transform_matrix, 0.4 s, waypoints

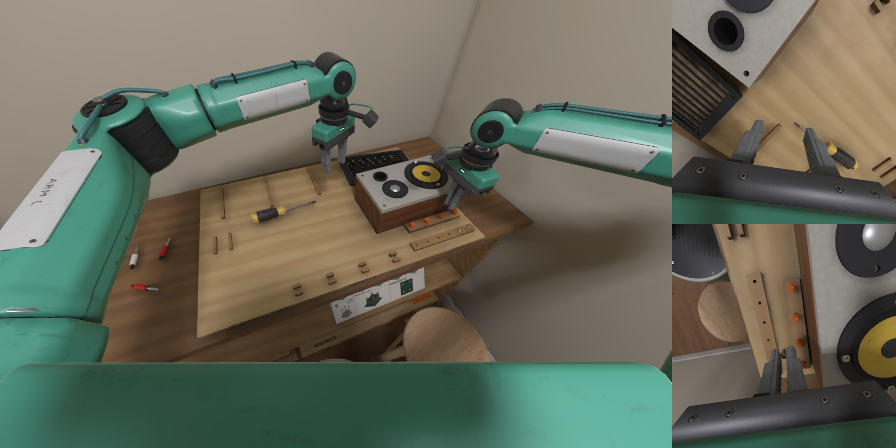R 544 -304 122, -1 0 -100, 94 35 0, 8. L 650 2 167, 0 0 -100, -78 63 0, 52. Base. Head 0 50. Camera 132 -2 537, 63 0 -77, 0 -100 0
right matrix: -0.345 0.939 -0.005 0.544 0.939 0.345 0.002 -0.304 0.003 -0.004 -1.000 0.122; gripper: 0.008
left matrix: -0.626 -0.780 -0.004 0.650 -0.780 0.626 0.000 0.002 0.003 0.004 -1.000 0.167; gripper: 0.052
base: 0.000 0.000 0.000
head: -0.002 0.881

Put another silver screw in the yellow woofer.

right matrix: -0.353 0.936 -0.008 0.606 0.936 0.353 0.002 -0.252 0.005 -0.006 -1.000 0.158; gripper: 0.000
left matrix: -0.626 -0.780 -0.004 0.650 -0.780 0.626 0.000 0.002 0.003 0.003 -1.000 0.167
